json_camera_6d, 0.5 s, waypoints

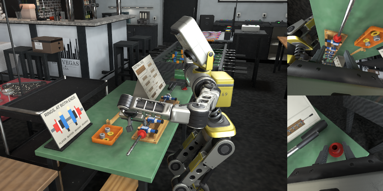R 340 -75 2082, -50 38 78, 76 -25 60, 45. L -28 131 1204, 21 48 85, -94 -12 31, 60. Base. Camera 740, 0 -93 -38
{"right": {"position": [0.340, -0.075, 2.082], "rotation": [-0.424, -0.890, 0.166, 0.758, -0.249, 0.603], "gripper": 0.045}, "left": {"position": [-0.028, 0.131, 1.204], "rotation": [-0.252, 0.869, -0.426, -0.944, -0.123, 0.307], "gripper": 0.060}, "base": [0.000, 0.000, 0.000]}

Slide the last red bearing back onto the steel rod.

{"right": {"position": [0.340, -0.082, 2.080], "rotation": [-0.427, -0.888, 0.173, 0.758, -0.247, 0.603], "gripper": 0.000}, "left": {"position": [-0.029, 0.127, 1.199], "rotation": [-0.252, 0.869, -0.426, -0.943, -0.122, 0.310], "gripper": 0.060}, "base": [0.000, 0.000, 0.000]}
